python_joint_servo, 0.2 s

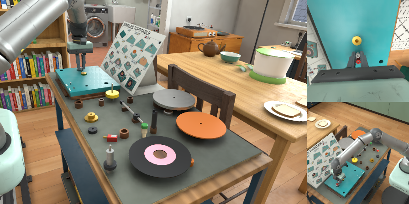R joints -27 54 42 73 -36 66 -19, 450 484 879, 0 0 -100, -100 0 0, 13. Torso joints 469. Base. Camera 155 -609 1249, 51 74 -44, 85 -53 8
arm.servo_j([-0.467, 0.938, 0.725, 1.278, -0.621, 1.149, -0.338])
arm.gripper.move(0.013)
torso.move(0.469)
base.move(0.000, 0.000, 0.000)

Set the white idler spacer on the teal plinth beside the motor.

arm.servo_j([-0.462, 0.955, 0.733, 1.282, -0.640, 1.140, -0.326])
arm.gripper.move(0.000)
torso.move(0.468)
